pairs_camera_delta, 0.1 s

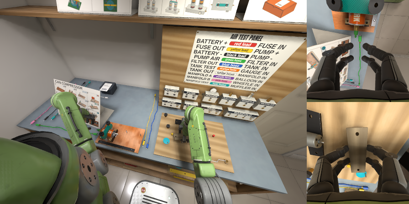R 204 230 718, 0 67 74, 5 74 -67, 39, tips 18 -28 147, 18 27 147, -18 27 146, -18 -28 146. L -412 144 673, -7 59 80, -19 78 -59, 22, tips 19 19 147, 18 -19 147, -18 -19 147, -18 19 146. Base. Camera 744, 0 -67 -74

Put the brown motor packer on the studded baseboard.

R: position x=-50 y=-19 z=-13 rotation rx=-0.1 ry=+1.7 rz=+1.8 grip=-15 thumb thumb_x=+0 thumb_y=+11 thumb_z=-3 index index_x=+0 index_y=-17 index_z=-5 middle middle_x=+0 middle_y=-16 middle_z=-5 ring ring_x=+0 ring_y=+17 ring_z=-5 | L: position x=+0 y=+0 z=+0 grip=+1 thumb thumb_x=+0 thumb_y=+0 thumb_z=+0 index index_x=+0 index_y=+0 index_z=+0 middle middle_x=+0 middle_y=+1 middle_z=+0 ring ring_x=+0 ring_y=+0 ring_z=+0 | base forward=+0 left=+0 turn_left=+0.0
